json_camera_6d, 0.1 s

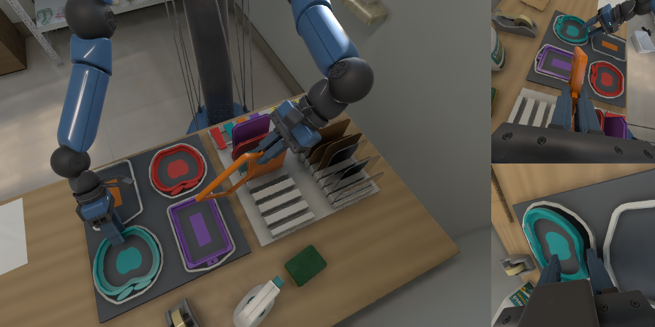R -336 186 688, 24 85 46, -34 -37 86, 42. L 34 -17 564, -65 56 51, -48 -83 30, 11. Base. Camera 741, 0 -49 -87
{"right": {"position": [-0.336, 0.186, 0.688], "rotation": [-0.909, 0.366, -0.200, -0.339, -0.370, 0.865], "gripper": 0.042}, "left": {"position": [0.034, -0.017, 0.564], "rotation": [-0.591, 0.051, -0.805, -0.478, -0.826, 0.299], "gripper": 0.011}, "base": [0.000, 0.000, 0.000]}

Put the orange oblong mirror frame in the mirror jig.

{"right": {"position": [-0.339, 0.175, 0.685], "rotation": [-0.907, 0.373, -0.197, -0.339, -0.366, 0.867], "gripper": 0.042}, "left": {"position": [0.022, -0.027, 0.533], "rotation": [-0.398, 0.176, -0.900, -0.496, -0.867, 0.050], "gripper": 0.000}, "base": [0.000, 0.000, 0.000]}
